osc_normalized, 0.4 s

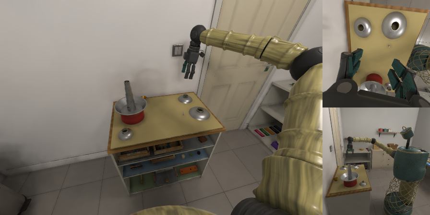R 800 -477 311, 10 10 -99, -95 30 -6, 78. Base. Camera 131 -33 630, 74 -29 -61, -36 -93 0

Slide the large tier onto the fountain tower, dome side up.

[-0.135, -0.136, -0.264, 0.246, -0.205, -0.312, -0.39, -0.001, 0.000, 0.001]
